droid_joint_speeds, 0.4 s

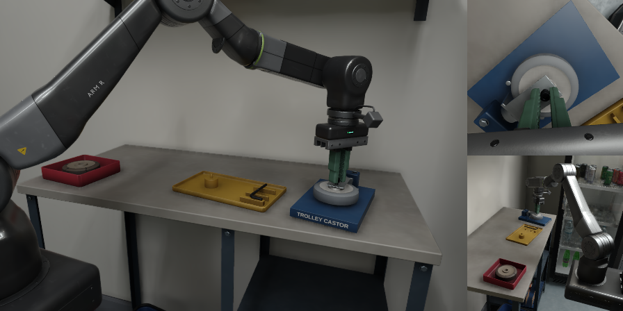R joints 41 56 47 0 76 -89, 519 -494 78, 0 -1 -100, -74 67 0, 12. Torso joints 432. Base. Camera -221 -540 324, 89 36 -27, 38 -92 2

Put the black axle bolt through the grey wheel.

[0.00, 0.00, 0.01, 0.00, -0.01, 2.23, 0.92, 0.000, 0.000, 0.000, 0.000]
